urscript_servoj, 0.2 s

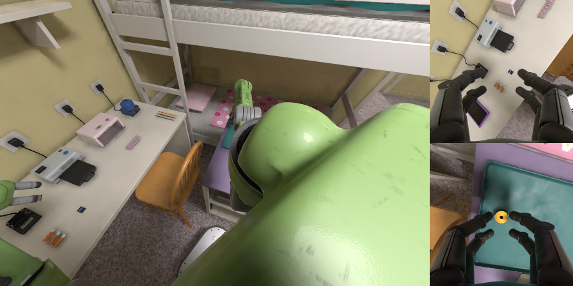R joints 56 49 26 12 33 -105 122, 417 -700 62, 0 0 -100, -82 -57 0, 27, tips 18 -22 147, 18 22 146, -18 22 146, -18 -22 147. L joints 0 -9 92 56 47 -131 96, 600 193 334, 57 0 -82, -54 -75 -38, 56, tips 18 36 146, 18 -36 146, -18 -36 146, -18 36 146. Torso joints 660. Base. Head -50 52. Camera 82 -60 740, 39 -47 -79, -77 -64 0
servoj([0.9815, 0.8548, 0.4605, 0.2011, 0.5751, -1.8264, 2.1232]) # right
rq_move(200) # right
set_thumb([0.018, -0.022, 0.147]) # right
set_index([0.018, 0.022, 0.146]) # right
set_middle([-0.018, 0.022, 0.146]) # right
set_ring([-0.018, -0.022, 0.147]) # right
servoj([-0.0080, -0.1561, 1.6027, 0.9757, 0.8221, -2.2791, 1.6821]) # left
rq_move(143) # left
set_thumb([0.018, 0.036, 0.146]) # left
set_index([0.018, -0.036, 0.146]) # left
set_middle([-0.018, -0.036, 0.146]) # left
set_ring([-0.018, 0.036, 0.146]) # left
set_torso([0.660])
set_base([0.000, 0.000, 0.0000])
set_head([-0.8762, 0.9078])

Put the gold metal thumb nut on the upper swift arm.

servoj([0.9814, 0.8675, 0.4229, 0.2061, 0.5623, -1.7990, 2.1106]) # right
rq_move(201) # right
set_thumb([0.018, -0.022, 0.146]) # right
set_middle([-0.018, 0.022, 0.147]) # right
rq_move(142) # left
set_base([0.000, 0.000, -0.0001])
